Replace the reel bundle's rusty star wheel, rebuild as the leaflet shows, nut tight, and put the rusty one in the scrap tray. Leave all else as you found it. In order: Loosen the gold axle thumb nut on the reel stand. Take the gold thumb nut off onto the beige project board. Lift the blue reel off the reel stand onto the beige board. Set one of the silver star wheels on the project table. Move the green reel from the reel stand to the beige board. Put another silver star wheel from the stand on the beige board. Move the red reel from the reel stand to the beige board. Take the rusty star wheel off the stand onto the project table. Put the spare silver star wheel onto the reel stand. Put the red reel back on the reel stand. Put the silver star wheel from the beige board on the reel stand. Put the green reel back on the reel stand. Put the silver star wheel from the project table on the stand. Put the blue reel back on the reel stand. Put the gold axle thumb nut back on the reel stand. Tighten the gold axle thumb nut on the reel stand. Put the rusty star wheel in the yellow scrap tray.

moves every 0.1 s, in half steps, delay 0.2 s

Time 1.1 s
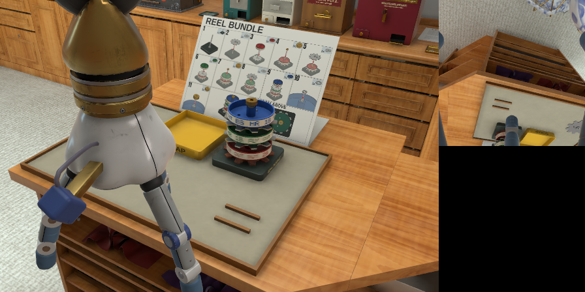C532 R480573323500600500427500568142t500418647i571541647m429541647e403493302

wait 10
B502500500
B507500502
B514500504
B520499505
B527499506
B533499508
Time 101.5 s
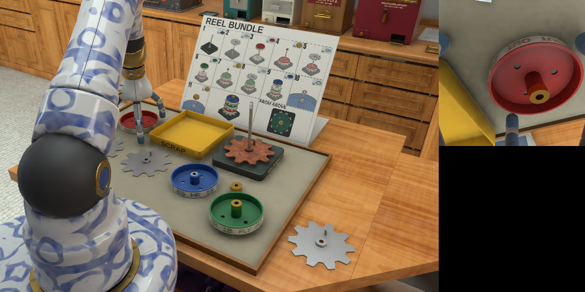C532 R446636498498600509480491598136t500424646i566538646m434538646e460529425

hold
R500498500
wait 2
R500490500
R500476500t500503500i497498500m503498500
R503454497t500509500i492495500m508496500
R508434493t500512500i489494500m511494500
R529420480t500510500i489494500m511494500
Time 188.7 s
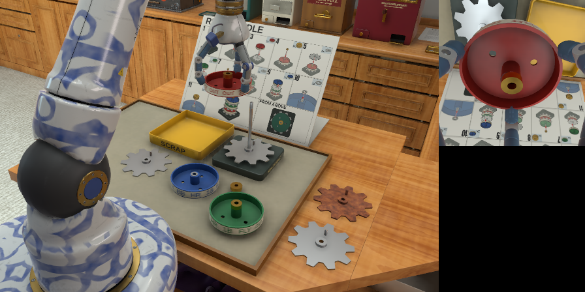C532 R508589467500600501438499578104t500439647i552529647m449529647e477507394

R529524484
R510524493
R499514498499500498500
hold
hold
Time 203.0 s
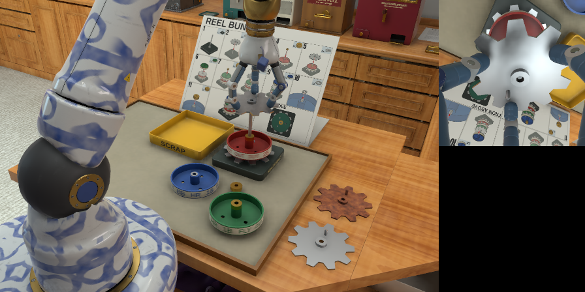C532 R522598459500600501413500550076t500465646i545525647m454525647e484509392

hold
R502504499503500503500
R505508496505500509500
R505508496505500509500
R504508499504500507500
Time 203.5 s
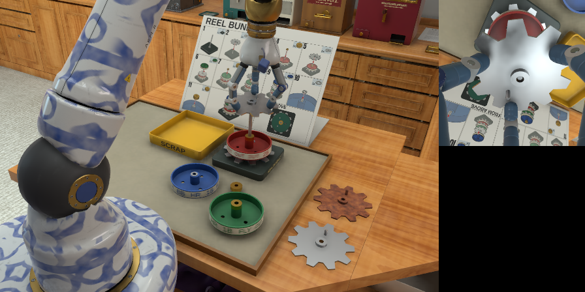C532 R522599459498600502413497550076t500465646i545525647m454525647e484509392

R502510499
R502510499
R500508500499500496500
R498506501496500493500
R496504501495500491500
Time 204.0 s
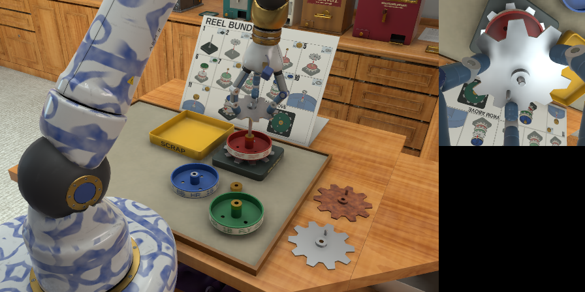C532 R523602459494600504414492550076t500466646i545526647m455525647e487510392

R496504501496500493500
R498502501496500495500
hold
hold
hold
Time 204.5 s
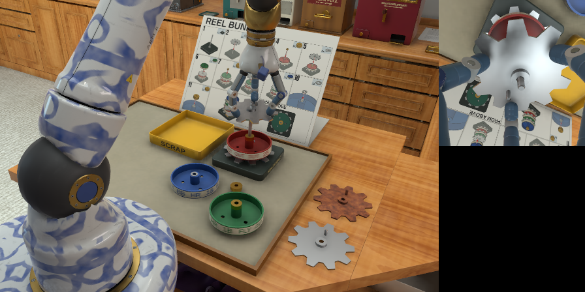C532 R522603459500600501413499550076t500465646i545525647m455525647e485510394

R500512500
R498528501
R500544500
R500554500
R499554498
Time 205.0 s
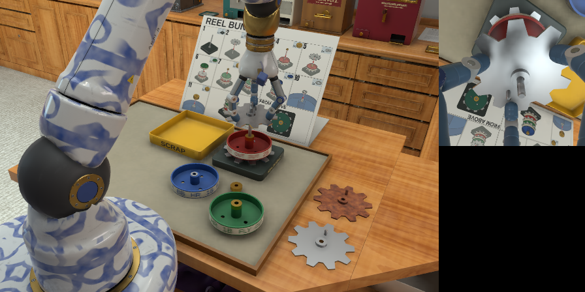C532 R522607459500600500413499550076t500465646i545525647m455525647e485511395

R499546498
R500530500
R500520500
Rt500502499i489494499m511495499
R500498500t500487501i499500500m501500500
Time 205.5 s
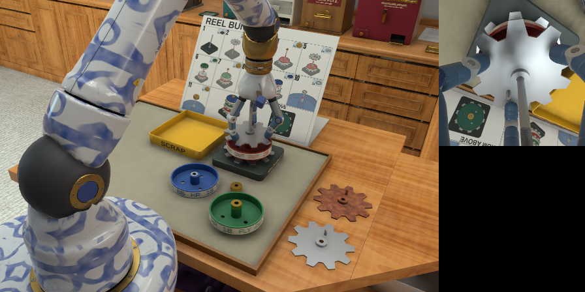C532 R522619460499600500413499550076t500465646i545525647m455525647e488514398

R500496500t500477501i505504500m495504500
R500494500t500477501i506505500m494505500
R500494500i507505500m493505500
R500494500i503502500m497502500
hold
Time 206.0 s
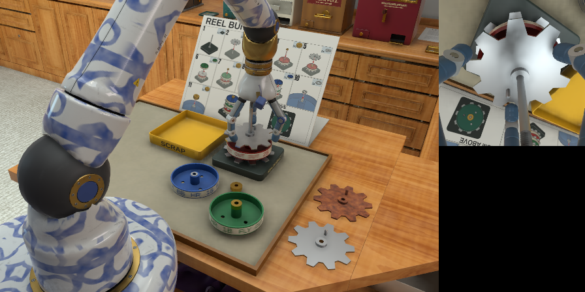C532 R522619459500600501413499550097t500444647i549528647m451528647e489515398

hold
R500498500
hold
R499498498
R499490498
R500476500
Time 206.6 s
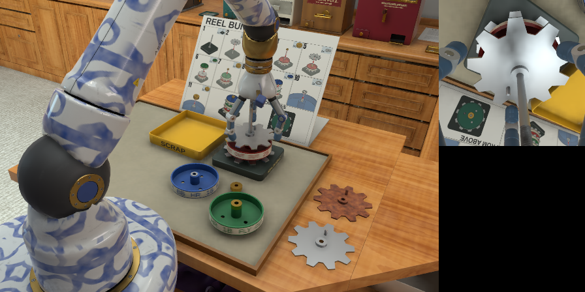C532 R522618460500600501413499550102t500441647i551530647m449529647e488514398

R500450500
R500428500t500498500i502501500m498501500
R498412494500502500500t500492500i507504500m494504500
R497410484t500489500i509505500m491506500
R490428457500508500500
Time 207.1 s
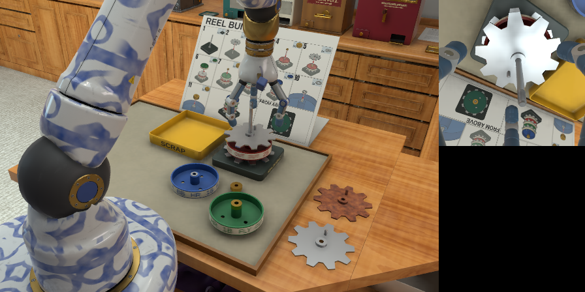C532 R522606459500600501413499550104t500440647i552530647m448530647e486511395

R482452426500514500500
R478480400498518501500
R476502386499518503500
R474520380499520503500
R471528379498520501500
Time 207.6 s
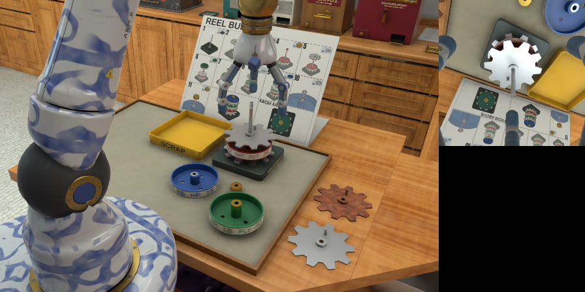C532 R518593442500600501419500559123t500430647i560535647m440535647e476501381

R473540383498520501500
R475552390498518501500
R482568411498514501500
R485582435498512501500
R491586467
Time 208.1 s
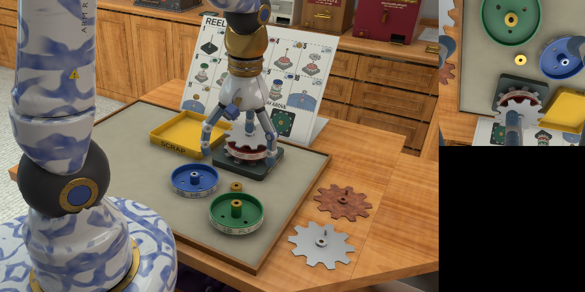C532 R512603412501600502430499572123t500430647i560535647m440535647e463495366

R496580489
R499560498
R500538500
R499518498
hold
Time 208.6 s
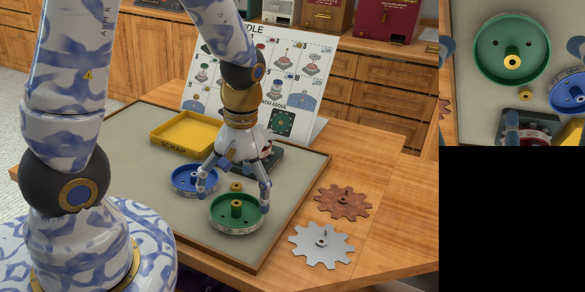C532 R511623406500600501433499575123t500430647i560535647m440535647e471497370

hold
hold
R501514502
R501528502
R501538502
R500540500
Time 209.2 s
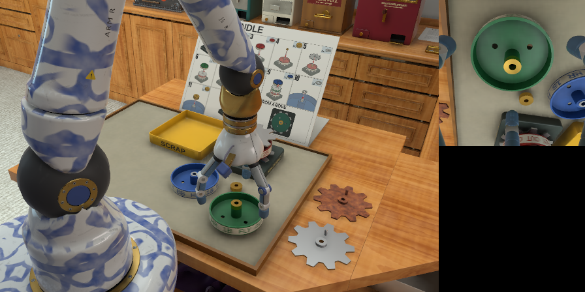C532 R510625406500600501433500575123t500430647i560535647m440535647e474498372

R500532500
R500520500t500504500i499499500m501499500
R500510500t500506500i497498500m503498500
hold
R500502500i497498500m503498500
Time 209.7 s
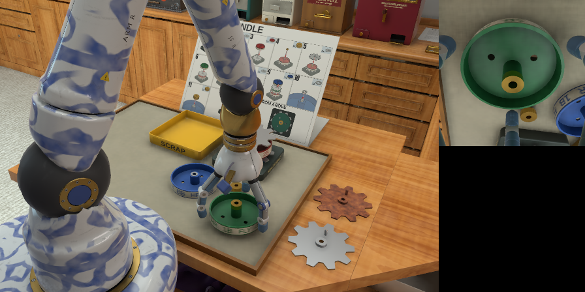C532 R511634406500600501433500575123t500430647i560535647m440535647e480501377

Ri496498500m503498500
Rt500501500m503498500
Rt500502500i496498500m504498500
Rt500503500i496498500m504498500
Rm504498500
Rt500503500i501500500m504498500
Rt500503500m499500500
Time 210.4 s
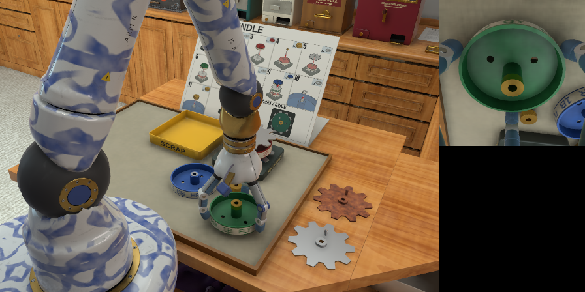C532 R511635406500600501433500575107t500438647i553531647m447531647e481502378

Rt500499500i498499500m501499500
Rt500503500i493496500m506496500
Rt500507500i488493500m512493500
Rt500509500i487493500m513492500
hold
R500496500
R500492500
R500486500m512494500
R500476500
R501458502
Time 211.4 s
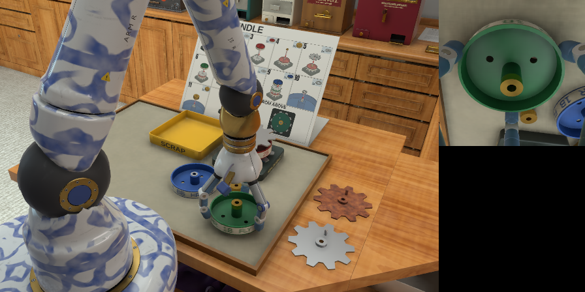C532 R511634406500600501433500575104t500439647i552530647m448530647e480501377

R501440508
R504424526500502500500
R508418546498504501500
R512420563498506501500
R513426573500508500500
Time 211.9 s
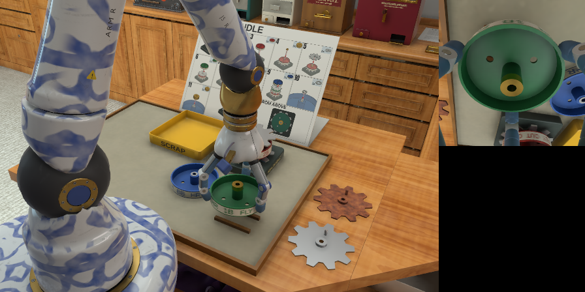C532 R511621408501600501434500575104t500439647i552530647m448530647e472497371

R516432581501508502500
R515438586501508502500
R516442587502508499500
R516444587502508499500
R516444589502510499500
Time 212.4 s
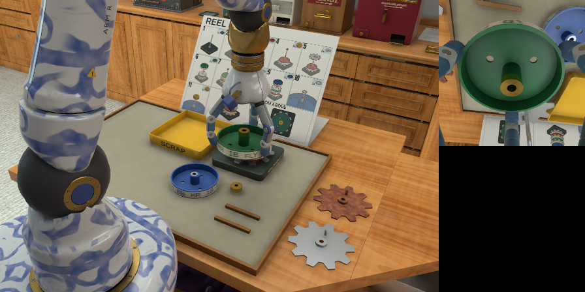C532 R514602428500600500439500579104t500439647i552530647m448530647e470497374

R516450589500510500500
R513464586500508500500
R513480580502506499500
R511502561502506499500
R508522539502504499500
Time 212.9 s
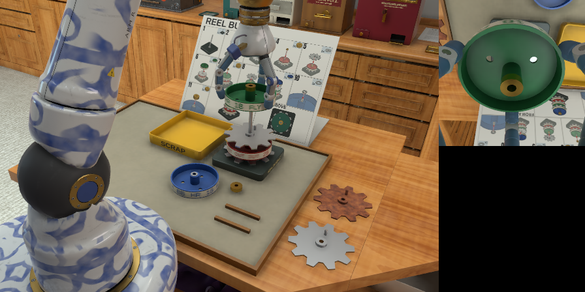C532 R518589451500600500446500584104t500439647i552530647m448530647e477503385

R504530520
R500524506
R498514501
hold
hold
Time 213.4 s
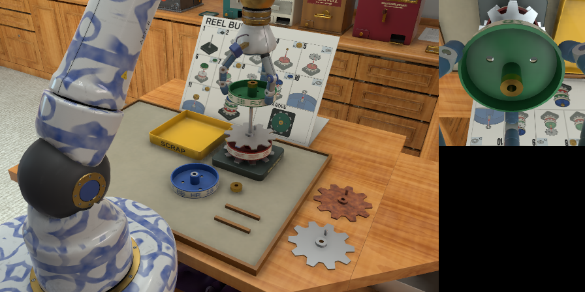C532 R520593461500600500448500586104t500439647i552530647m448530647e481508393

hold
R500502500
R502508499
R502510499500498500500
R500508500i489493500m512493500
